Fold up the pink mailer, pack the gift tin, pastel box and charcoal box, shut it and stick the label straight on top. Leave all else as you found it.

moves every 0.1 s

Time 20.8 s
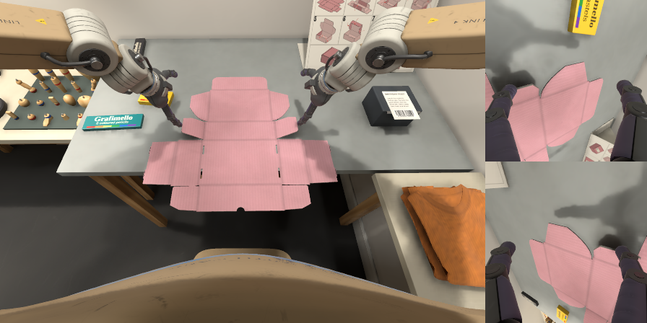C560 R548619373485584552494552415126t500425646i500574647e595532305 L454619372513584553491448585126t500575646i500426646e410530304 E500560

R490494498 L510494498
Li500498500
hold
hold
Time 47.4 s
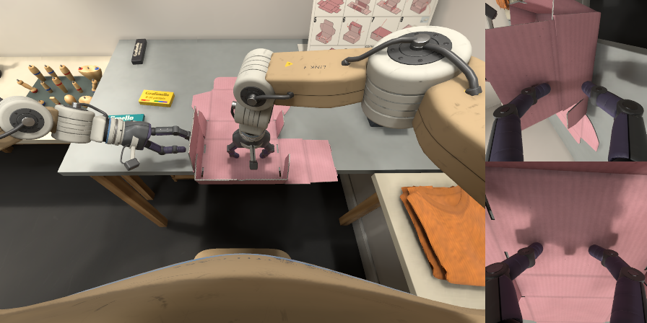C560 R509638335499599517400499499059t500461646i500537647e554547306 L465621333580557518443582499040t500529646i500472646e380565275 E500560

L491473499500500515500i500498501
L489466501500500519500
L491466501500500520500
L494467503500501519500e510466524
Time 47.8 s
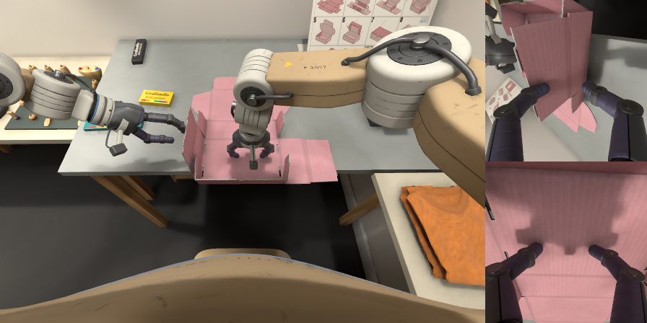C559 R509638336499598517400499499059t500461646i500537647e554547306 L461610334565574518425566499041t500529646i500471647e379555281 E500560

L496468505500501519500e516462528
Ri500510501 L499469510500500520500
L503473516500500520500i500501500e534461535
Re496507497 L512484527499500518500e546460536
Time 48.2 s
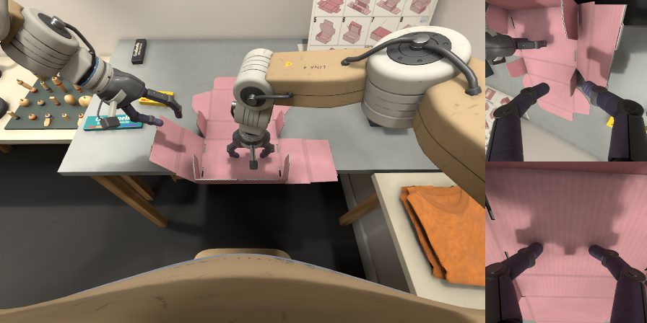C559 R509638336499598517400499499060t500462646i500538646e554547306 L459598338544588517410544499042t500529646i500470647e388539293 E500560

L519495538498500516500e558461535
Ri500509502 L523502546498500514500e569464531
L523506548499501513500e576476525
L520516542500501511500
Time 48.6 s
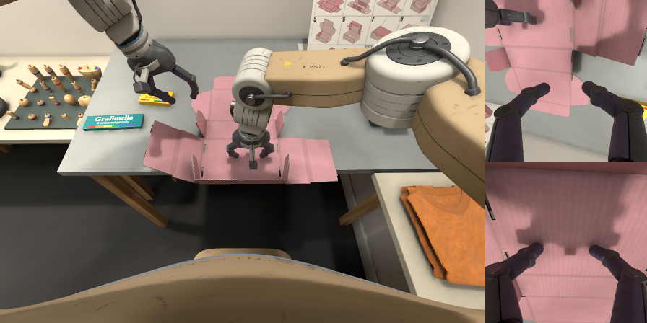C560 R509638335500599517400500499060t500462646i500538646e554547305 L467599355525596513403526499041t500529646i500471647e415525305 E500560

L517528533501500509500
Ri500509503 L510541518501500505500
L504546506
L500533501
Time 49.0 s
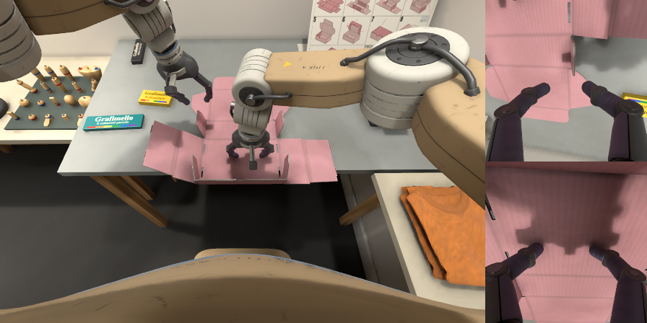C560 R508638335499598517400499499060t500462646i500538646e553547305 L471614364517598513402518499041t500529646i500471647e434533308 E500560

Rt500501501 L499513499
L500501499
Ri500510502
Rt500501500 L500500499t500495500i500506500
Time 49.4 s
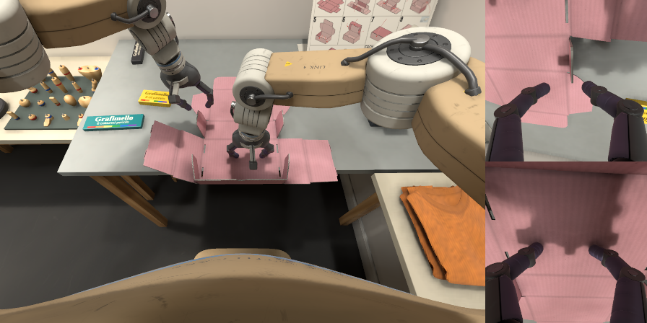C560 R508638335499598517400499499059t500462646i500538647e554547306 L471617364517598514402518499041t500529646i500471647e434535309 E500560

L500507499
L501513499t500495500i500506500
L501517499t500495500i500506500
L501517499t500495500i500506500
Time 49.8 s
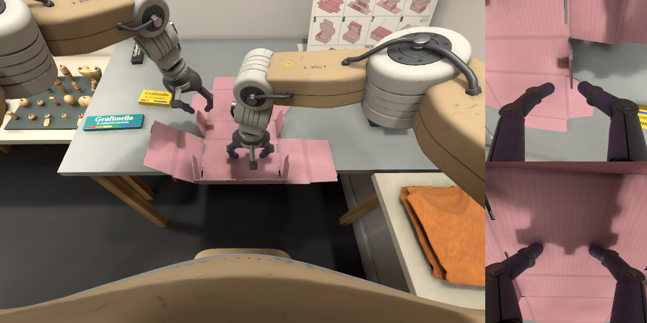C560 R508638335499598517400499499059t500462646i500538647e554547306 L471622364517598514402518499028t500522646i500478647e435538309 E500560

Rt500500501 L500517499t500495500i500506500
L501515498t500495500i500506500
L501509499t500495500i500506500
Ri500511502 L500503499t500495500i500507499
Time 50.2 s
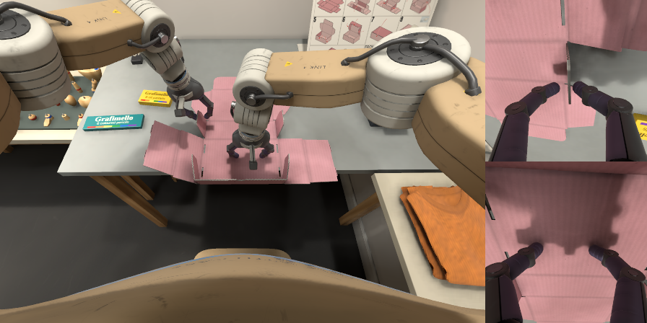C560 R508638335499598517400499499059t500462646i500538647e554547306 L472629364517598514402518499014t500516646i500485647e437542308 E500560

Lt500495500i500507499
Lt500495500i500506500
Lt500495500i500505500
Lt500494500i500505500
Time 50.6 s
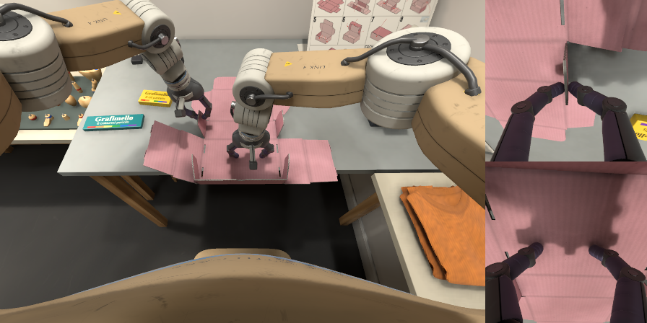C560 R508638335499598517400499499059t500462646i500538647e554547306 L471629364517598514402518499001t500510646i500492647e437543308 E500560

Lt500499500i500502500
L500498497t500490495i500516492
L501495492503499501500t500480488i500530480
Rt500499500 L503491486506499501500t500473482i500539471
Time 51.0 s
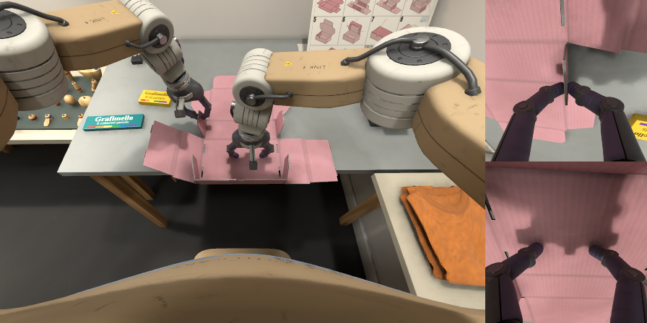C560 R508638335499599517400499499059t500462646i500538647e554547305 L471628363517597515401517499000t500508646i500494646e434542308 E500560

L504489481508499501500t500474483i500537472
L504489479508499501500i500538473
L503491478507499500500t500475484i500538472
Ri500512502 L502494477507499500500e481496497
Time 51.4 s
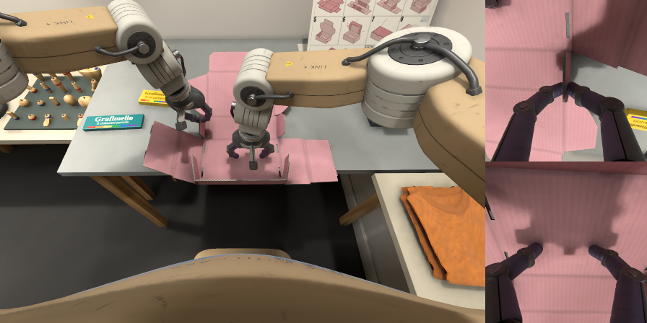C560 R508638335499599517400499499060t500461646i500537646e554547305 L473625356515595527401516499000t500507645i500494646e421541307 E500560

L501497477507499501500e485499497
L501499476507499501500e488503497
L501502476506499501500e492505498
L501505476506499501500e495504499
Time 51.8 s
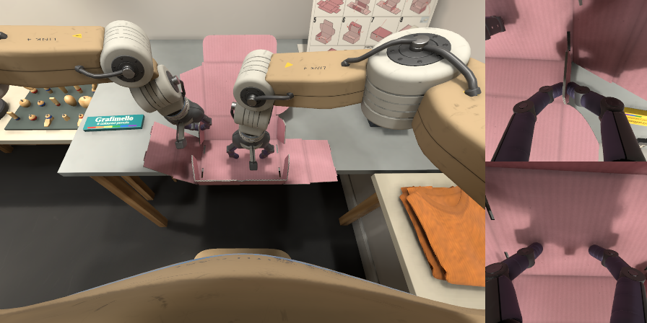C560 R508638335499599517400499498060t500461646i500537646e554547305 L473624349514591539401515499000t500507645i500494646e416541306 E500560

Rt500500501i500513502 L501508477506499501500e497509499
R501510499 L501510479506499501500e500511499
Ri500513501 L500513480506499501500e502513499
R501510499500501499500 L500514481505499500500e502512499
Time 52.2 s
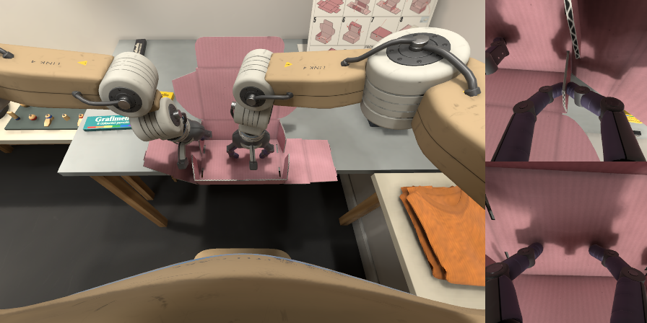C560 R508638335499599517400499498060t500462646i500538646e554547306 L473627342512587547401514499000t500506645i500494646e415545306 E500560

L500510488
L500506494
Ri500512502
Rt500498501
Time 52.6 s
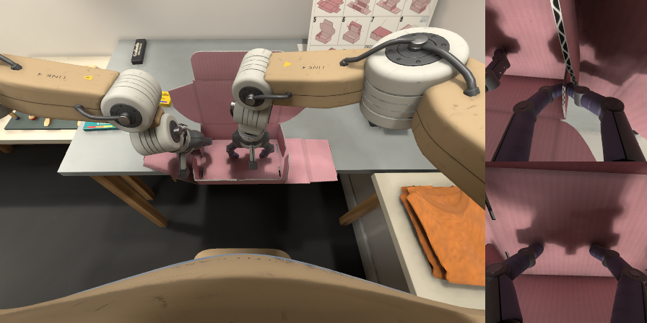C559 R509638336499599517400500499060t500462646i500539646e553547306 L473629339512585551401515499000t500506645i500494646e415547306 E500560

R501506499500500500500
R502487498500498501500
R504466497499494502500 L500502498499500501500
R511454495498483507500i500499500 L500502497t500476486
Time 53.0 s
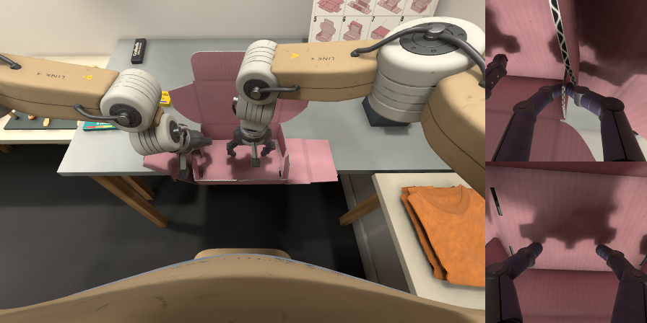C560 R509632335497599517400498495072t500461647i500549648e557543306 L473629338512585551401515499000t500506644i500494646e416546305 E500560

R519455491497471511500t500501499i500491499
R524462490498465514500i500490498 L501503497
R523468491499464515500i500493499
R521477492504464516500
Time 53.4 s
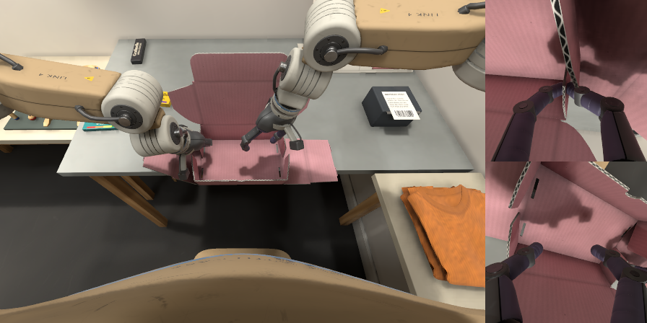C560 R517617331474596508414481453062t500462646i500540647e583535308 L473629338512585551401514499000t500506645i500494646e416547305 E500560

R519484494510465517500e559500487
R518491494515467517500
R516494496517469518500 L500503498
R515498496518470519500
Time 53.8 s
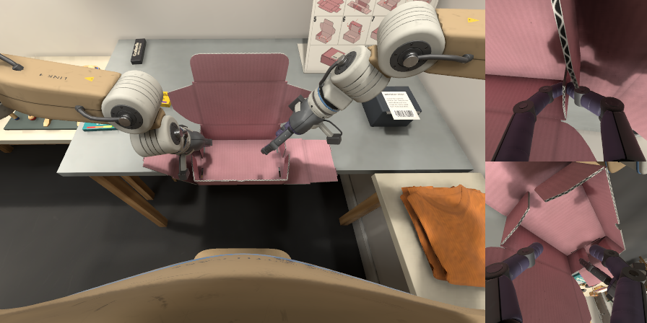C560 R523612329449585507452478415060t500462646i500538647e607538301 L473630338512585551401514499000t500506645i500494646e416547305 E500560

R515500497519472520500 L499503498
R515502497519473523500
R514505498517477525500 L499503498
R511513498513484531500
